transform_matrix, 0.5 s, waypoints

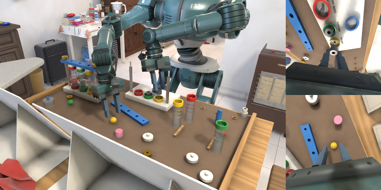R 616 -26 60, 5 17 -98, 97 -26 0, 38. L 411 54 101, 18 30 -94, -87 50 0, 23. Base. Camera 1152 466 526, -73 -49 -48, -55 83 0
right matrix: 0.252 0.967 0.047 0.616 0.952 -0.256 0.168 -0.026 0.175 0.003 -0.985 0.060; gripper: 0.038
left matrix: -0.467 -0.866 0.177 0.411 -0.813 0.500 0.298 0.054 -0.347 -0.005 -0.938 0.101; gripper: 0.023
base: 0.000 0.000 0.000

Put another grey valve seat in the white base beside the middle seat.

right matrix: 0.252 0.967 0.047 0.617 0.952 -0.256 0.168 -0.026 0.174 0.002 -0.985 0.030; gripper: 0.019
left matrix: -0.468 -0.866 0.177 0.412 -0.813 0.500 0.298 0.054 -0.346 -0.004 -0.938 0.072; gripper: 0.000
